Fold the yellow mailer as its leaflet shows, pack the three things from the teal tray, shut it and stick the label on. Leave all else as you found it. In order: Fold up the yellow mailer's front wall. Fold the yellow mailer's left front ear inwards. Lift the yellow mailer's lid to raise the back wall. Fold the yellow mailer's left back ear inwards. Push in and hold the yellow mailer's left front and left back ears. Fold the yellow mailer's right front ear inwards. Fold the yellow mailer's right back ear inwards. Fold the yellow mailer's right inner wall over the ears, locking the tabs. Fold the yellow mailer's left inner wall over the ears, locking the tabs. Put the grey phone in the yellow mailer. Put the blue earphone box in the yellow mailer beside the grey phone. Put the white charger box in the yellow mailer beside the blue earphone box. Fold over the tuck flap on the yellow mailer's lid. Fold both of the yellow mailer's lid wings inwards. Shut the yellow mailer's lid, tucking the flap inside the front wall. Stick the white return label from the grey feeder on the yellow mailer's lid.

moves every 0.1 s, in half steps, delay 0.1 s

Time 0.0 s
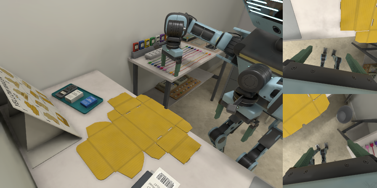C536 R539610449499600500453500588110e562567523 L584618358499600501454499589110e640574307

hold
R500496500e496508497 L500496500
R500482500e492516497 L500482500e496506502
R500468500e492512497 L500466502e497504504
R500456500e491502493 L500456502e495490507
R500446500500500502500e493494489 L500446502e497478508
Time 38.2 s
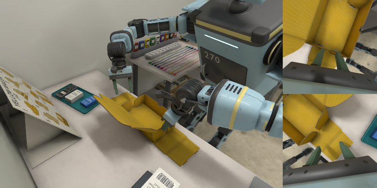C536 R479631425512596476401514506061e492576513 L529629371480594526565493575038e602566313

R475532521525582493500
R480540517526582495500
R484544514527582492500
R487544510522564495500
R492544503510530497500
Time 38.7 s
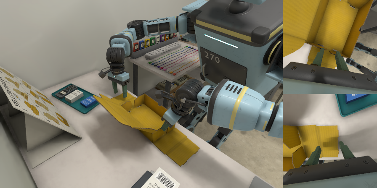C536 R474640430506600493431509571061e492578508 L529629371480594526565493575038e602566313

R496534501502508500500
R498518498
hold
hold
R503508494
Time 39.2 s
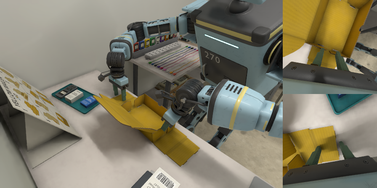C536 R474643431505600494433507574060e492579508 L529629371480594526565493575038e602566313

R509502491
R514502486e498494496
R512500484
R506494487
R505482489498500496500
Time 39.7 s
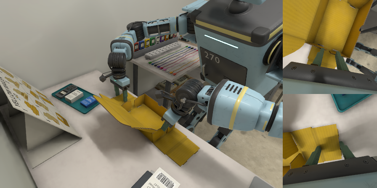C536 R476643429505600494434507574061e492578507 L529629371480594526565493575038e602566313

R510462483495500495500
R517448474493500493500
R527448462489498491500
R536456453487498490500
R543474446
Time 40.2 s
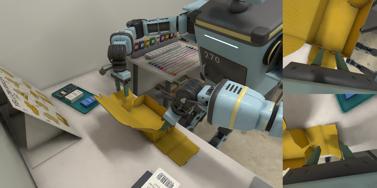C536 R480630424508599489435514575061e491574506 L529629371480594526565493576038e602566313

R538490453493498491500
R496496501484498484500
R447500559475498477460e514506579
R421522589471498476460e522514592
R424544582473500477460e521520568
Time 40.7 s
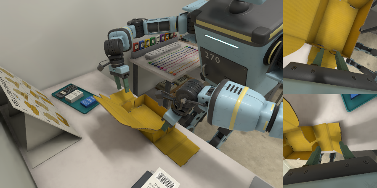C536 R475628430522594475437534570046e493576515 L529629371480594526565493576038e602566313

R454540548484500486460e512520533
R482514514494500497469
R496502499500500500500
R498502498
hold
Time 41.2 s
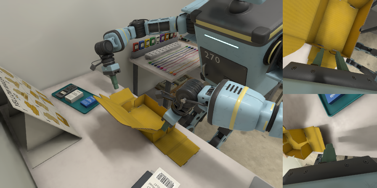C536 R470633437528591468440542567000e494578520 L529629371480594526565493575038e602566313

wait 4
R495504495
hold
R496504497
hold
hold
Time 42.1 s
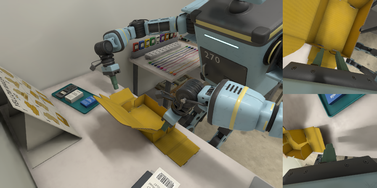C536 R469633436528591468440542568000e494578519 L529629371480594526565493575038e602566313

R504532487498500496500 L504536499
R515552476493500493500
R528524464486500488500 L506534501
R531480458482500484516
R526478464486500488500
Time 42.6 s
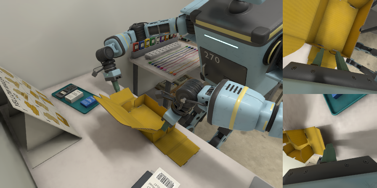C536 R475636430535585460443553563006e495583518 L529629371480594526565493575038e602566313

R519494477493500495532
R517490478
R521476473500500500530
R528470464
R533476455502500500522e491488479
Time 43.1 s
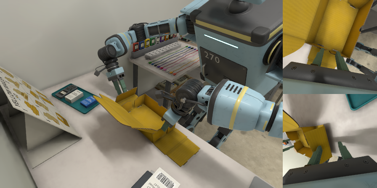C536 R481631423537583458445556562060e494583516 L529629371480594526565493575038e602566313

R538486451
R540494449
R540500449502500502500
R536504453507500505490
R533502457516498512500
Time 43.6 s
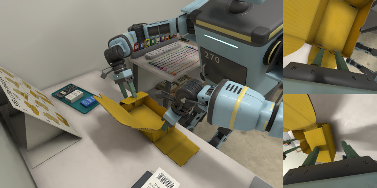C536 R492628411535585460444553563069e493582507 L529629371480594526565493576038e602566313

R528500464522498517500
R517500476516500514500
hold
hold
R498502498502500500481
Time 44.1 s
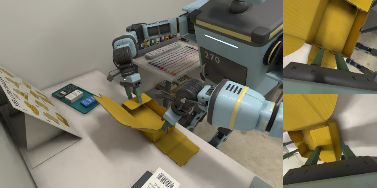C536 R496628406527591469439541568065e491580500 L529629371480594526565493576038e602566313

hold
hold
hold
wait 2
R496504501516500512500e495478476
R494508501530500530494
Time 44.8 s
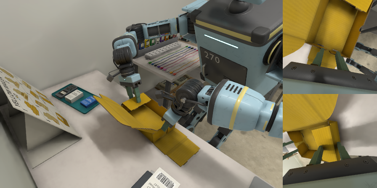C536 R496628406526592471439539569046e491578497 L529629371480594526565493576038e602566313

R500516500527502551500
R505526505517506566495
R508526515506502578500
R507522521500496581500
R507514521496490577500e501504478
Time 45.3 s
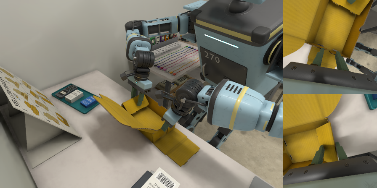C536 R497632408470594485433491574038e490573489 L529629371480594526565493575038e602566313

R506506517493488569494e503508473
R504504512495490543500 L504534499
hold
R500504498
R500502498502500500500
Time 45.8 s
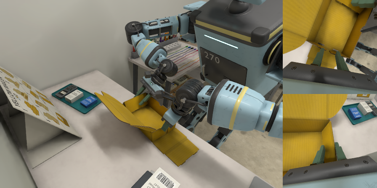C536 R498633411437574478437468571033e491574486 L529629371480594526566493575038e602566313

hold
hold
R496502501 L494508499
R495498505500500500490 L478486503
R495498505500500500490 L444478531498502500500e444484531
R498500502502500500490 L416478565499506504468e410484556
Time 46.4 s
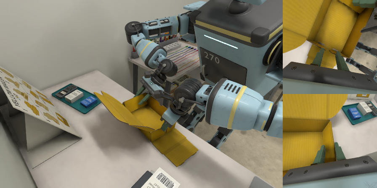C536 R497633412437574478437468571024e490574487 L526627371482595526565492575039e596564316

R498502502502500500490 L404482583497508506500e406490567
R498504502502500500491 L404484583497508506500e407496576
R500502502502500502492 L404482583497510506500e414496584
R501506504504500501492 L406486583497510508500e421498591
R498506502506498503492 L413508578497508508500e433510591
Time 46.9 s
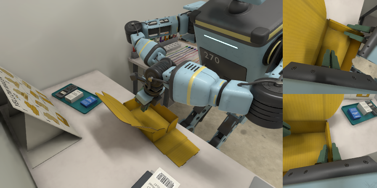C536 R497632412438575477437470572015e490574488 L501623393480595525572496570004e572563337

R498506502506498503493 L424526568499508506500e445520588
L455524540499506504500
R498506502509500505500 L484510514
hold
hold
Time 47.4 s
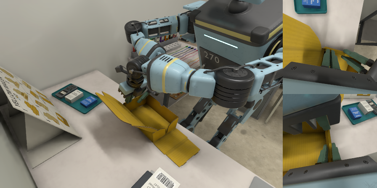C536 R497632412439575476437471572014e490573489 L488626404478594525575500566004e564565349

hold
hold
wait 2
L502500500
hold
hold
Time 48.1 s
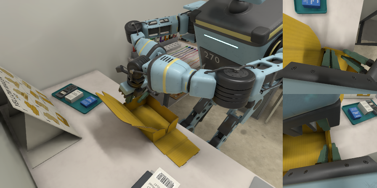C536 R497632412439575476437471572014e490574489 L488626404477594525575500566004e564565349

hold
R499506504509500505509 L500516498
L500530498
R500504500506500503509 L500536500
R500504498506498503500 L500546498
R500506498511498509509 L500552498
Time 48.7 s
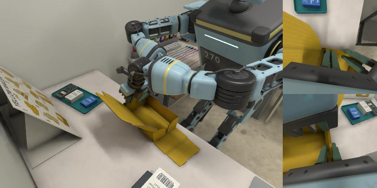C536 R497632412437575478438469572017e491574487 L488627404476593526575501566004e565567348

R501508496516498514500 L500556498
R501508496513498510509
R501508496506498503509
hold
L498550500
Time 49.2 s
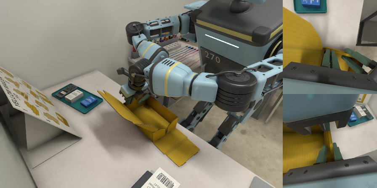C536 R497633412432571483440459569021e491574483 L488628404475593527575501566004e565568348

hold
R501508496502498498509
R494504499500500500500
hold
hold
hold
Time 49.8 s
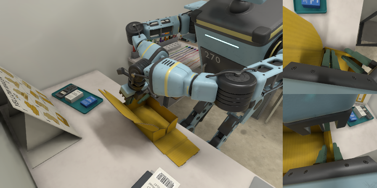C536 R497633412432571483440459569021e491574483 L488628404475593527575501566004e565568348

R494504499500500500500
hold
hold
hold
R494504499500500500500
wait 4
R494504499500500500510 L500518500
R494504499500500500509 L507488493
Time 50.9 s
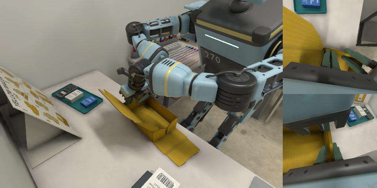C536 R497633412432571483440460569030e491574483 L488628404476593527575500566004e565568348

L536468467
R504494499502496500500 L570458437500496498540e552468417
R518480496509478493500 L592470418501486496540e570472402
R527466492512458486500 L594486415501470492540e577478409
R523460491515436478500 L591496420502452486531e579484421
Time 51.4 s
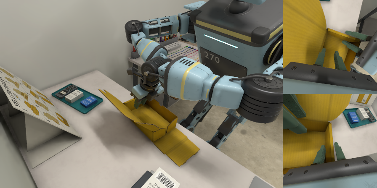C536 R499629411439575476428460557030e490569487 L506621388477594523567498574044e579562329

R519460490519420471500 L587498424504440483500e576486434
R510470483519420471500e498434563 L580502431502438484500e568488447
R503484473517428476500e502452532 L571504438502444486500e559492458
R496494468515434476482e501468510 L565504441502448486500e558494464
R496504470515436476500e501476492 L561506442502450486500e556496469
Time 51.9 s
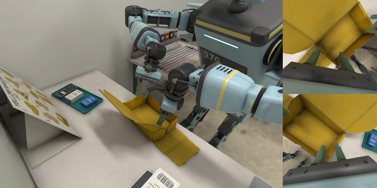C536 R502622406481591462403476491026e489555499 L526621371480597514520490597060e597559315

R499516474513436478500e499492478 L557512444502450488500e555500473
R501524478513436478500 L557516444502450488500e555502475
R503534479514440480500 L560526436504444485500e563508474
R508544481512446482500 L567544425504434481500e567516475
R509562489509464489500 L555576439503428479500e541530487
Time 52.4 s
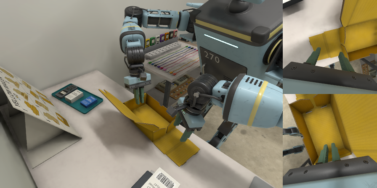C536 R502630400517595474421498439012e489558489 L542627354487599509467488594060e614560308

R503576496503484496500 L530602464502426482500e506542499
R498574502 L512594486500448488500e489540505
R498558502 L504564498499478494500
R500534500 L500530500
R502526502 L500522500
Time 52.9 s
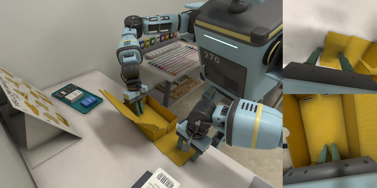C536 R502642399520595476425499433012e490567486 L546644349494600505434492574060e613567309

hold
hold
L497512504504506501500
L491504509504510501500
L488502514504510503500
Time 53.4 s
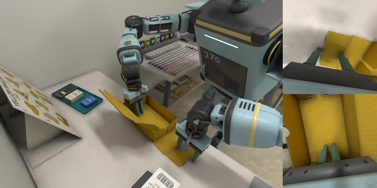C536 R502642399520595476425499433012e490567486 L546644349496600505436494576060e612568309

L484500514
L487494512
L491484507
L486462514507502505500
L477444525509502507500
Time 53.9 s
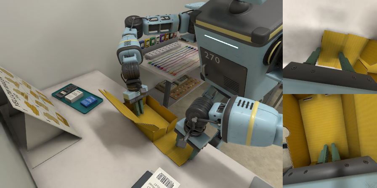C536 R502642399520595477425499433012e490566486 L545640351495600506437492577061e611567309

L468442536511502509500
L461452545513502510500
L457470554e467490512
L460488548509502507500e469494512
L502496498518502514500e544506484
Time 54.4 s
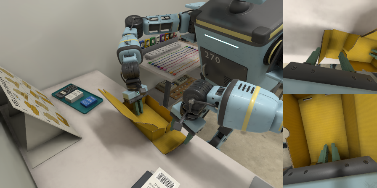C536 R502642399520595477425499434012e490566486 L537628361490599512438485577060e605562311

L546500438529500520460
L571522408533500524460
L567542413527500523460
L540536447516502514460
L512514480
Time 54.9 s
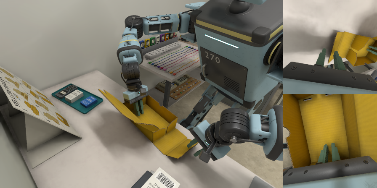C536 R502642399520595476425499434012e490566486 L552634343474591532443458571012e638568305

hold
hold
hold
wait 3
L496502501
hold
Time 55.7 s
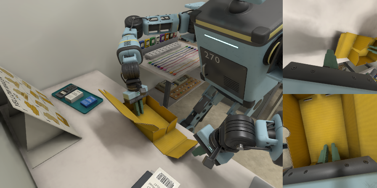C536 R502642399520595476425499434012e490566486 L551634343474591533443458571000e638568305

L496502499
hold
hold
L491530509504500501500
L480552521509500505500e482518502
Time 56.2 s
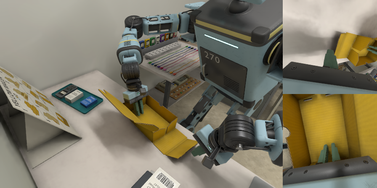C536 R502642399520595476425499434012e490566486 L551634343473591533444458571000e637569305

L470524534516500512500
L465480541518500518516
L472476534514500512500
L481492523506500503533
L480488521
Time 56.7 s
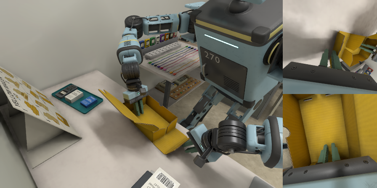C536 R502642399520595476425499434012e490566486 L544636351465583543448444565023e634572306

L477474525500500500530
L470468534
L463474543500500500522
L458486548e444494507
L456496548
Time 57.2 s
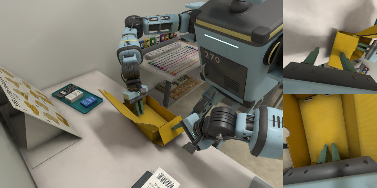C536 R502642399520595476425499434012e490566486 L537630360465583544448444565074e624570307

L457500546496500497500
L459502544491500493490
L463500539482500486500
L468498532478500483500
L478498521484500488500
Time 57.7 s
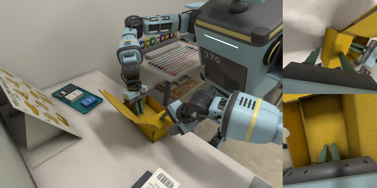C536 R502642399520595476425499434012e490567486 L527629372471589536445454569064e604568312

L491502507493500495500
hold
L500502498500500500482
hold
hold
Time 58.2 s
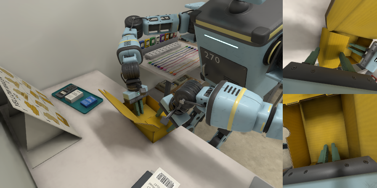C536 R502642399520595476425499434012e490567486 L525628374474591532443459571054e602567313

hold
hold
hold
L499504496484500486500e466476516
L501508494464500474494
L502514500443496483500
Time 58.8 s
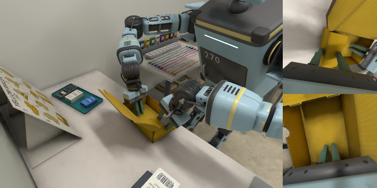C536 R502642399520595476425499434012e490566486 L526629374480595525441468574047e595563316

L504522503429494499497
L514522502421498510500
L522518501417502517500
L520510501422508520500e419482591
L516504502432514519494
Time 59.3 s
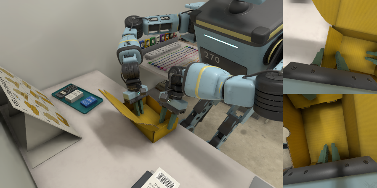C536 R502642399520595476425499433012e490567486 L529634375477589461439518577039e573555335

L510500501457510512500
L504502499484504504497
hold
hold
R501502504 L503500494
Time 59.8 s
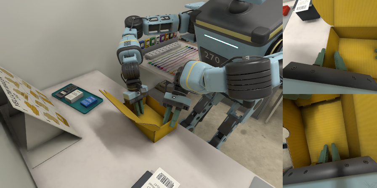C536 R502642399521595476426499433012e490567486 L531633376467574442441532574031e568555343

R500472500 L507498491500498498490
R492430481500504500500 L505498491500498498490
R491400459498504500495e503450473 L502500498500500500490
R516416435498504498500e508456449 L500500500500500500490
R546444416e515472428 L502502500500500498492
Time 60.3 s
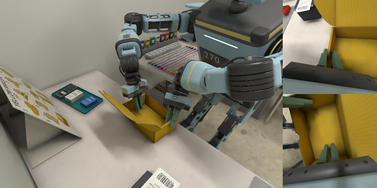C536 R501627393520595476424499435004e490558481 L532632375467575442441532574016e569554341

R565470407500504498500e521488413 L502504500498500498492
R570478404498504498500e528490408 L502504498496500497493
R569506412498504498500e531506415
R561524422e533516427
R537526455498502500500
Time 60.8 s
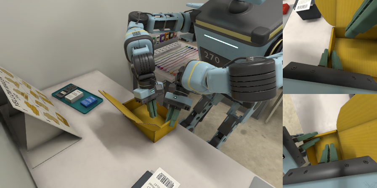C536 R519622370521594474422500437004e498558458 L532633375467575443440530574014e569554341

R512510484
hold
hold
hold
hold
